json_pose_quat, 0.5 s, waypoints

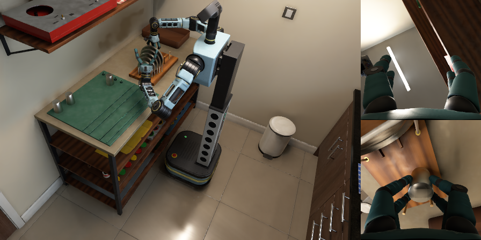R 553 -236 962, 0 0 -100, 92 -40 0, 30, tips 19 -23 131, 19 23 131, -19 22 131, -19 -23 130. L 412 134 1190, 23 -45 86, 90 43 -2, 112, tips 19 66 131, 19 -66 131, -19 -66 131, -19 66 131. Base. Camera -319 1443 2128, 22 -66 -72, -91 -41 10
{"right": {"position": [0.553, -0.236, 0.962], "rotation": [0.001, 0.837, 0.547, -0.002], "gripper": 0.030, "thumb": [0.019, -0.023, 0.131], "index": [0.019, 0.023, 0.131], "middle": [-0.019, 0.022, 0.131], "ring": [-0.019, -0.023, 0.130]}, "left": {"position": [0.412, 0.134, 1.190], "rotation": [0.816, 0.130, 0.226, -0.516], "gripper": 0.112, "thumb": [0.019, 0.066, 0.131], "index": [0.019, -0.066, 0.131], "middle": [-0.019, -0.066, 0.131], "ring": [-0.019, 0.066, 0.131]}, "base": [0.000, 0.000, 0.000]}

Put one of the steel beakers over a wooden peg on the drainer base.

{"right": {"position": [0.553, -0.237, 0.935], "rotation": [0.001, 0.837, 0.547, -0.001], "gripper": 0.015, "thumb": [0.018, -0.016, 0.129], "index": [0.020, 0.013, 0.127], "middle": [-0.018, 0.012, 0.128], "ring": [-0.018, -0.014, 0.127]}}
